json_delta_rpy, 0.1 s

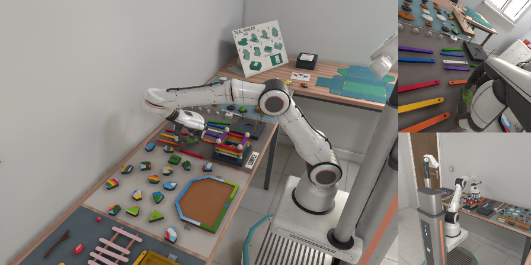R 597 62 25, 3 -7 -100, -64 -77 4, 22, tips 24 36 155, 24 98 157, 9 62 94, -14 58 83, -31 58 76. Camera 87 960 787, 38 -73 -57, -89 -46 -1

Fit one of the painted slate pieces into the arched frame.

{"arm": {"position": {"x": 0.5, "y": 7.5, "z": 5.4}, "rotation": {"roll": 0.0, "pitch": 0.0, "yaw": 4.1}, "grip": 0.06, "little": {"little_x": -0.3, "little_y": 0.6, "little_z": -1.7}}}
